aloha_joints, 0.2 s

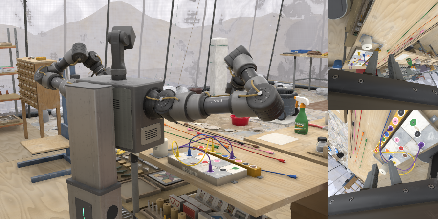R joints 146 85 -96 138 -79 36 34, 357 -362 324, 37 47 -80, -70 -42 -57, 24. L joints 130 85 -78 138 -81 36 72, 357 362 323, 37 -47 -80, 93 16 34, 24. Torso joints 733. Base. Camera -1059 -1188 659, 74 63 -21, 64 -76 -2
[2.264, 1.488, -1.369, 2.409, -1.418, 0.625, 1.265, 0.22, 2.553, 1.490, -1.681, 2.407, -1.387, 0.625, 0.588, 0.22, 0.733, 0.000, 0.000, 0.000]

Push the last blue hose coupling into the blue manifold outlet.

[2.263, 1.486, -1.370, 2.411, -1.415, 0.623, 1.269, 0.22, 2.555, 1.492, -1.679, 2.409, -1.390, 0.624, 0.592, 0.22, 0.733, 0.000, 0.000, -0.103]
